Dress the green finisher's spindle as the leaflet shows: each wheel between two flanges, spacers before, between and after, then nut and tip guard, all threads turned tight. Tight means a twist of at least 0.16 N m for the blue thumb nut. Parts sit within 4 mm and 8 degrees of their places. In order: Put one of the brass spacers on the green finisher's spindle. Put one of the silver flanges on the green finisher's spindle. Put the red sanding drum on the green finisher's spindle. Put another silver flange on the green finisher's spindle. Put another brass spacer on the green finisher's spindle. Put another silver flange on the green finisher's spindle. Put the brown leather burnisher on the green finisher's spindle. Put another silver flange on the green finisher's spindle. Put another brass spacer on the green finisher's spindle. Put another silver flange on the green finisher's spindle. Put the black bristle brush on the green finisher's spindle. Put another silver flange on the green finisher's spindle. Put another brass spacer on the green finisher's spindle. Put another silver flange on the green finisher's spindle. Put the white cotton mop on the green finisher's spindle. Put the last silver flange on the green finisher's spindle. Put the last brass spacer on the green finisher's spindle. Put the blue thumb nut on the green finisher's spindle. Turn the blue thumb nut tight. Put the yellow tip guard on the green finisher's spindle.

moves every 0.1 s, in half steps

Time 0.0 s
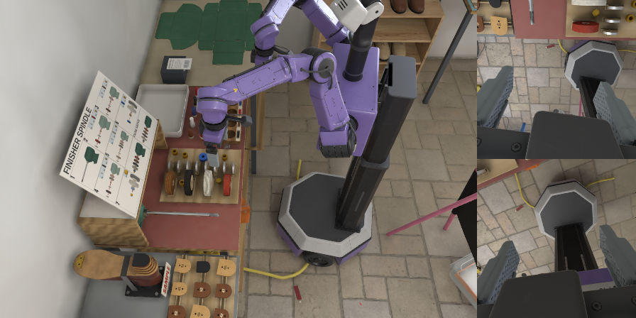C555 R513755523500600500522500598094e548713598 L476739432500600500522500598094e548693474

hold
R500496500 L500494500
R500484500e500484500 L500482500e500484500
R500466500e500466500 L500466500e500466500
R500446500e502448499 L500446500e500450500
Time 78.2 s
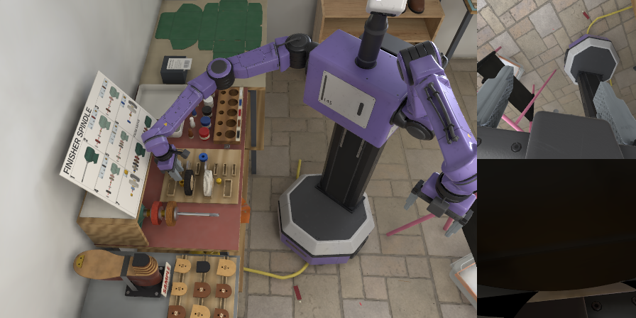C555 R431817461525597497505501600031e475744522 L605714361501600500427500568094e606668445

hold
hold
hold
hold
hold
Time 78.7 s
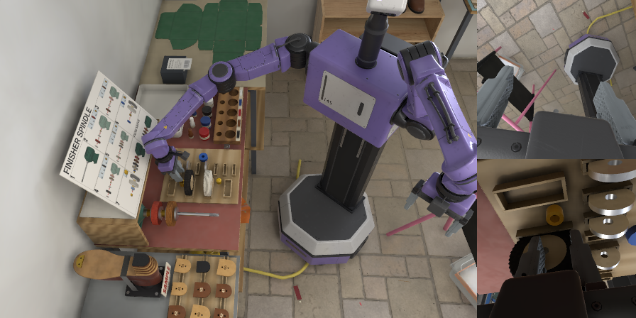C555 R431819462526597498505500600031e476746520 L605714362500600500427500568094e606668445

R500516500
R500532500
R500552500
R500560500
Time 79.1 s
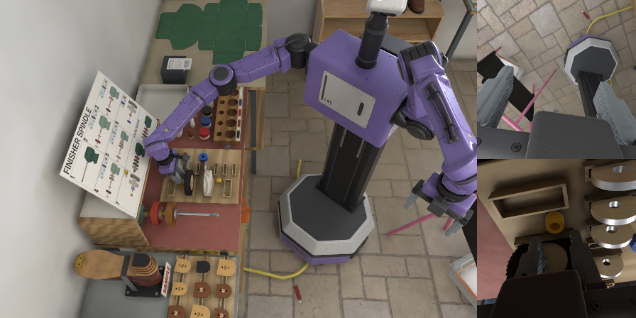C555 R431823462526597498505500600031e476748518 L605714362500600500427500568094e606668445

R500562500
R502556499
R500538500
hold
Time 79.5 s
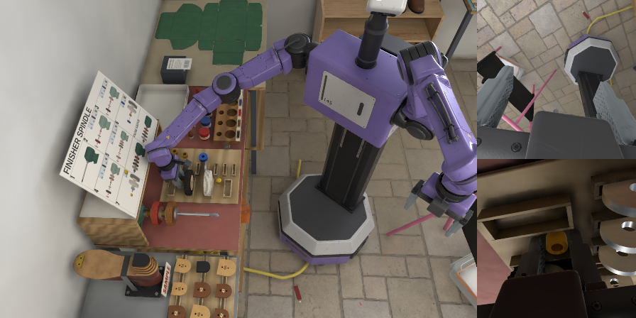C555 R431833462526597498505500600031e479753513 L605714361500600500427500568094e606668445

R500508500
R500502500500500500478
hold
hold
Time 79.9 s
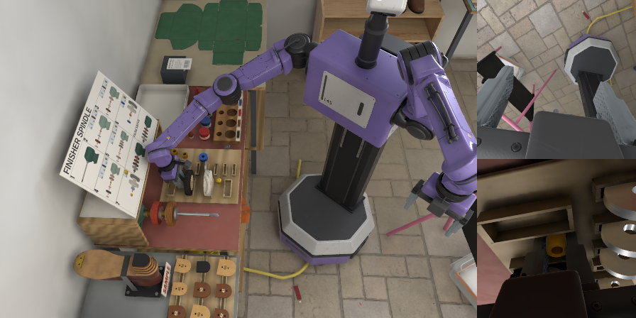C555 R431833462526597498505500600023e480754512 L605714362500600500427500568094e606668445

hold
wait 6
R499474498501500502500
R498446499502500506500
R494412500502500520500
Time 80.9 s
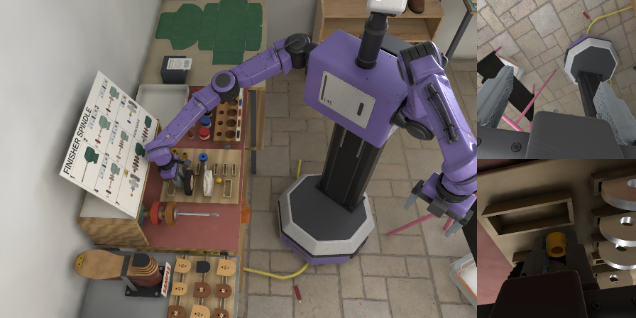C555 R431831461525597499505500600023e479752514 L605714361501600500427500568094e606668445

R494392502501500533500
R498386499502500545500
R505390495501500549500e479442589
R515406486502498551500e487452564
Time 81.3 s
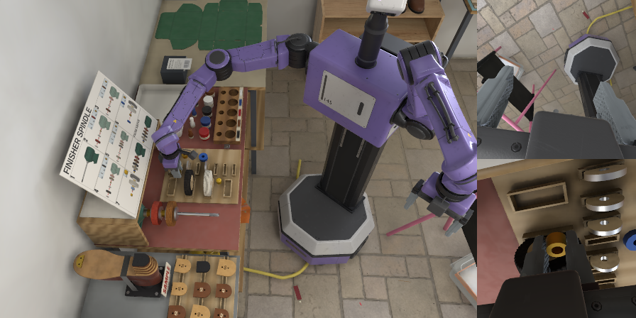C555 R430812461501600500506500600023e473741530 L605714362500600500427500568094e606668445

R527424476502498551500 Le500500500
R541448468502500551500
R555466460502500551500e497476503
R571488451502500551500e500488479
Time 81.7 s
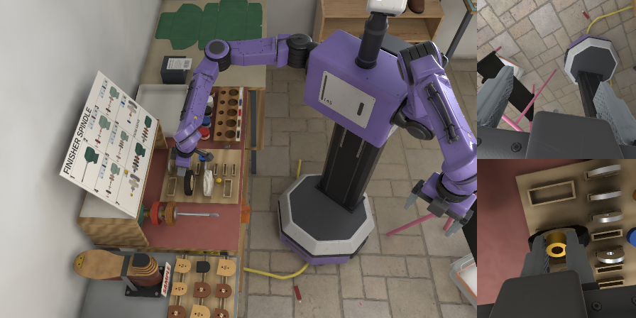C555 R437803456473596502505500600023e472735535 L605714362500600500427500568094e606668445

R582504444502500551500e502496456
R591516439502500551500e508498431
R596522434502500553500e514500409
R600522433502500553500e522500392
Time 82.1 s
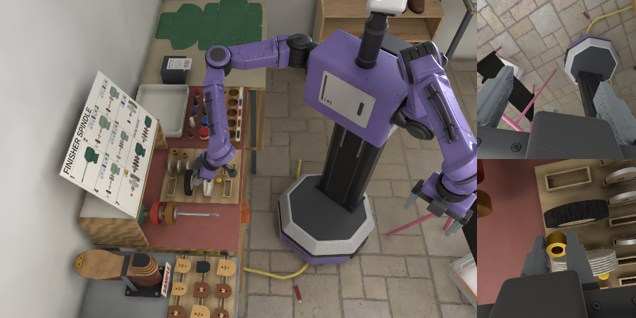C555 R450806447447584503506499600023e473734527 L605714362501600500427501568094e606668445

R600520435502500553500e535502378
R600520435502500553500e550502366
R600520435502498553500e567508359 Le502500499
R595518432502498553500e584512354
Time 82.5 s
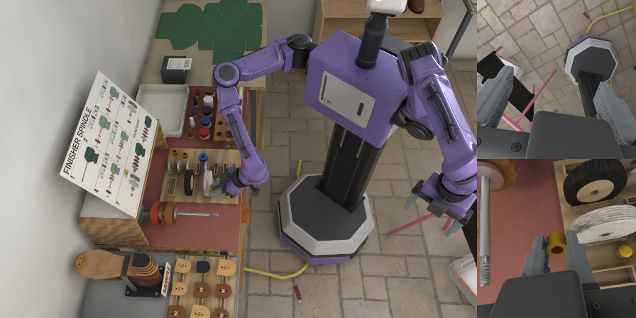C555 R466809436425566505506499600023e480735506 L605714362501600500427501568094e606669445

R586514428502498553500e600518360
R574510421501500554500e616528366
R559506413500500552500e625538382
R539502410501500548500e624550403
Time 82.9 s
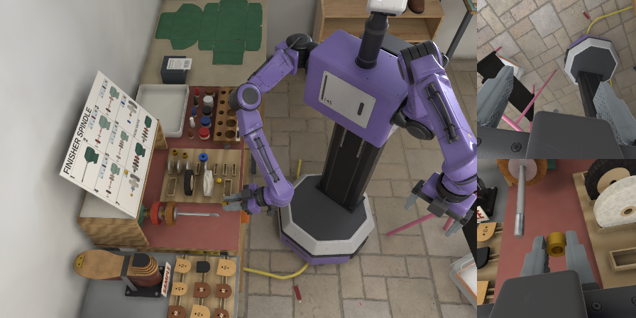C555 R477811424409541506506499600023e496739485 L605714361501600500427501568094e606668445

R522498415501498541500
R510494439502498529500
R503496466500498516500
hold
